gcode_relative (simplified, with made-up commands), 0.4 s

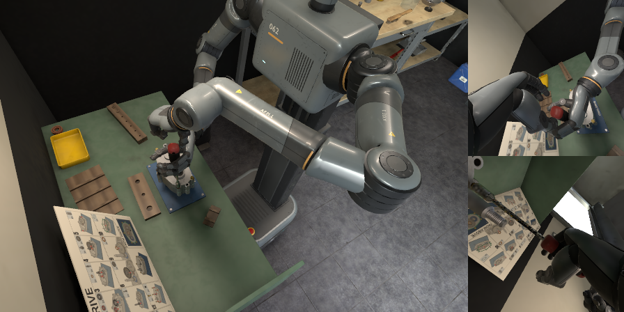R 535 -41 1113, 99 -16 0, 16 99 -1, 34, tips 16 21 123, 26 72 125, 6 72 124, -15 72 121. L 488 -29 1215, 0 0 -100, -23 97 0, 50, tips 17 -14 123, 27 -80 124, 6 -80 124, -13 -40 67. Base. Camera 698 393 1807, -42 -39 -82, -77 62 10

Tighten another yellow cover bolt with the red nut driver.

T1 G91 G1 X0.0 Y0.0 Z0.0 A0.0 B0.0 C0.0 S36.6
T1 M100 (thumb) 39.3 26.2 -7.9
T1 M100 (index) 3.3 34.3 -4.5
T1 M100 (middle) 0.0 24.4 3.0
T1 M100 (ring) -0.8 14.9 1.0
T2 G91 G1 X0.0 Y0.0 Z0.0 A0.0 B0.0 C0.0 S50.1
